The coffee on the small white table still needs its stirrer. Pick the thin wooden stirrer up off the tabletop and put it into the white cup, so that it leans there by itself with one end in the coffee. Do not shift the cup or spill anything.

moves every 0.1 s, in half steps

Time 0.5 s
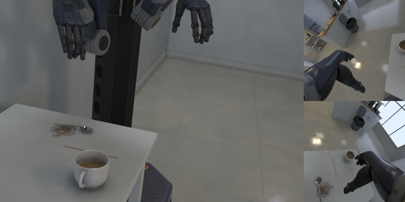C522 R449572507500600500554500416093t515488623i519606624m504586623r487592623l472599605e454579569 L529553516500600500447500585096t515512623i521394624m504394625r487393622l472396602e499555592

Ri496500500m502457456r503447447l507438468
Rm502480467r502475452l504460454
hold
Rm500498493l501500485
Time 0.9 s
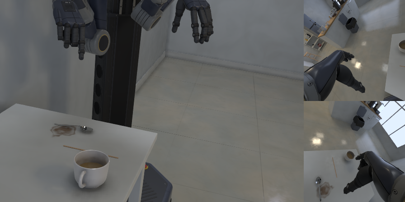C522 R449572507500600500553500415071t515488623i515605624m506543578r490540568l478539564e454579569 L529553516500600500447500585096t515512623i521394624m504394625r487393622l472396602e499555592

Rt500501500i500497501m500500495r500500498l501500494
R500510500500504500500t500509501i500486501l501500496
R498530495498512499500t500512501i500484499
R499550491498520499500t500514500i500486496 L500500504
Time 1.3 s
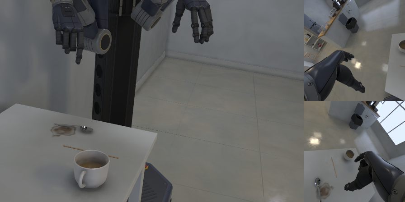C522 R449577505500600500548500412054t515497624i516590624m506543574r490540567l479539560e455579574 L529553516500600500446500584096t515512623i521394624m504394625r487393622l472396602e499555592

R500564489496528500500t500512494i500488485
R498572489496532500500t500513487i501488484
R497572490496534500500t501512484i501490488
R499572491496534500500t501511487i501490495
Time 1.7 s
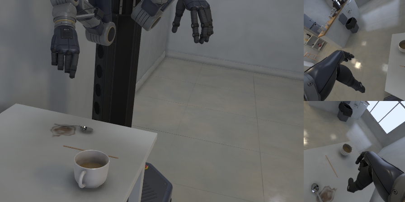C522 R448592502500600498526498403031t516514611i516576608m506543574r490540567l479539560e457576592 L529553517500600500446500584096t515512623i521394624m504394625r487393622l472396602e499555592

R499574491496534500500t501513493i501490499
R499576491496536500500i501488500
R499578491494536500500t501511499i501495500
R498582493494534500500t501507500i501495500
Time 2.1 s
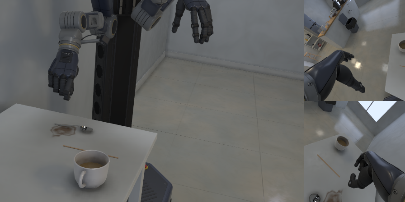C522 R448610500499600495500495400013t517527606i518565608m506543574r490540567l479539560e458571603 L529553517500600500446500584096t515512623i521394624m504394625r487393622l472396602e499555592

R500586496496534500500t501505500
R500586496496530500500t500499500i500499499r500500499e522496504
R501580496496524500500t500499499i501494498m500500499r500500498l500500499
R501564498498516499500t500501500i500499500m500500501r500500499l501500500
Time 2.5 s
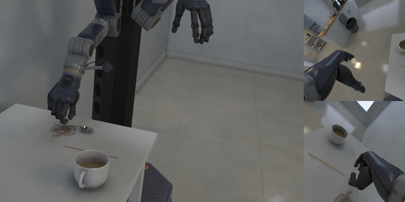C522 R448628499499600494479494402009t517528606i518561607m506543573r490540565l479539559e462570605 L529553517500600500446500584096t515512623i521394624m504394625r487393622l472396602e499555592

R500544500t500503499i500497499m501500500
R499526502t501509497i501493497m500500498r500501498l500500498
R499514502t500501500i499501500m500501500r500500501l500500501
Rm500500501r500500501l500500501
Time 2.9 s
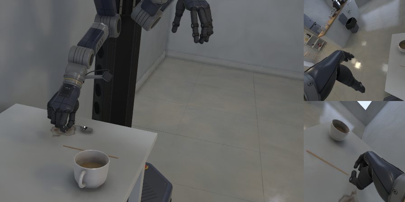C522 R448634498499600494478493403002t518534605i519559606m506544573r490540565l479539559e462571604 L529553517500600500446500584096t515512623i521394624m504394625r487393622l472396602e499555592

R501500503
Rm500500501
Ri500501501
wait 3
R500498504
hold
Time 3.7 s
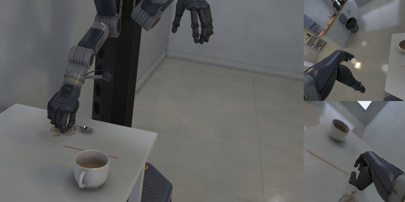C522 R448634498499600494478493403007t518531606i518563608m506544574r490540566l479539560e462571604 L529553517500600500446500584096t515512623i521394624m504394625r487393622l472396602e499555592

hold
R504500501
R515510499
R527524497
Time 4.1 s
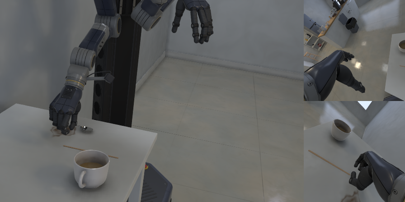C522 R450635498499600494478494403007t518531606i518563608m506544574r490540566l479539560e463571604 L529553517500600500446500584096t515512623i521394624m504394625r487393622l472396602e499555592

R530540494
R527548495497500501500
R518544498
R508536501
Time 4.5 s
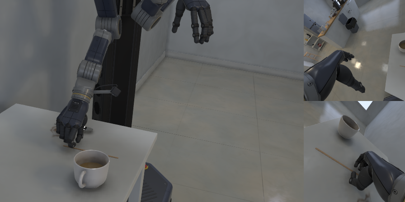C522 R455644497498600493478493403007t518531606i518563608m506544574r490540566l479539560e464572601 L529553517500600500446500584096t515512623i521394624m504394625r487393622l472396602e499555592

R503526503
R501516503
hold
Rt500500501
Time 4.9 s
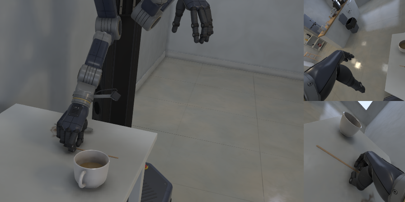C522 R455648497498600493478492403006t517532605i518563608m506544574r490540566l479539560e464572600 L529553517500600500446500584096t515512623i521394624m504394625r487393622l472396602e499555592

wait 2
Rt500504501i500495500
R499500502
Rt500504501i500495500
Ri501495500 L499498502
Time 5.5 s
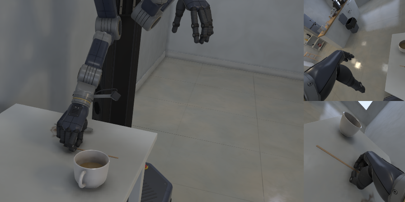C522 R455648497498600493478492403001t517535606i518558608m506544574r490540566l479539560e464572600 L529553517500600500446500584096t515512623i521394624m504394625r487393622l472396602e499555592

Ri501495500
Rt500498501i501495500
Rt500498500i500499499
Rt500501499i500498498m500500498r500500498l500500498
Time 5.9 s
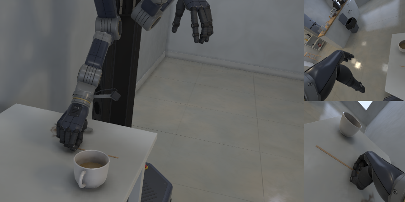C522 R455648497498600493478492403000t517536606i519553608m506544574r490540566l479539560e464572600 L529553517500600500446500584096t515512623i521394624m504394625r487393622l472396602e499555592

Rt500502499i500498499m500500497r500500497
Rm500500497l501500497
Rm500500497r500500497l501500497
Rm500500497r500501498
Rr500501498l500501498
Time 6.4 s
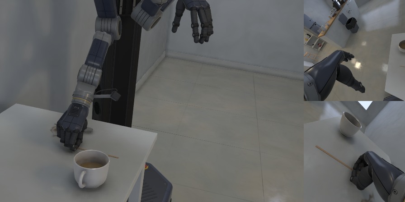C522 R455648497498600493478492403000t517536606i519552607m506544570r490540562l479539556e464572600 L529553517500600500446500584096t515512623i521394624m504394625r487393622l472396602e499555592

Rm500500498
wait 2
R501494503
R501486503
R499478502t500502500i500498500
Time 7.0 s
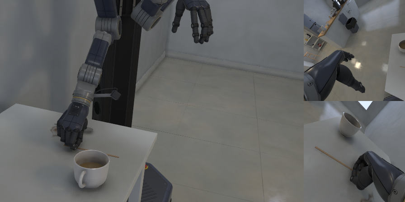C522 R455647497498600493478493403000t517537605i519552607m507544568r490541561l479540555e464572600 L529553517500600500446500584096t515512623i521394624m504394625r487393622l472396602e499555592

R499470502r500501499
R501456503i500498499
R499446502t500502500
R499446502
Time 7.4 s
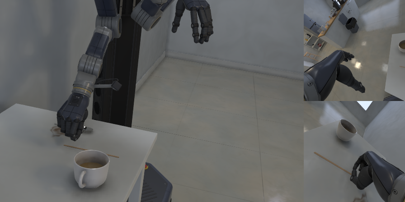C522 R455638497498600493478492403000t517538606i519551607m507544568r490542560l479540555e464571603 L529553517500600500446500584096t515512623i521394624m504394625r487393622l472396602e499555592

R501456503
R501476503
hold
hold
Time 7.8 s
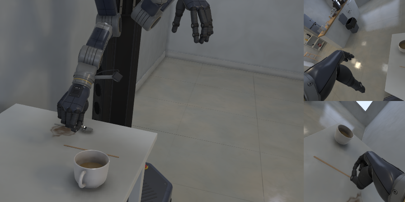C522 R455632497498600493478492403000t517539606i519551607m507544568r490542560l479540555e463570604 L529553517500600500446500584096t515512623i521394624m504394625r487393622l472396602e499555592

R500520504
R500540504t500499500i500501500m500500502r500499501l500500501
R500544504t500495501i499507500r500500502l500500502
R500540504t500493501i498511501m500501504r500501503
